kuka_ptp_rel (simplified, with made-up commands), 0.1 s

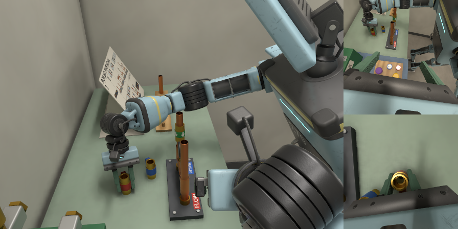R joints 102 11 -67 49 -97 85 -68, 647 -74 29, -7 33 -94, 98 20 0, 35. L joints 101 61 -26 102 131 -104 142, 418 288 367, -8 -74 -67, -99 11 0, 110. Torso joints 363. Base. Camera 544 605 698, -7 -85 -52, -99 10 -3

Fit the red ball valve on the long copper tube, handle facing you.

R: PTP_REL {A1 0.85, A2 0.72, A3 0.34, A4 1.85, A5 0.20, A6 0.78, A7 2.80}
R: GRIP(24.7)
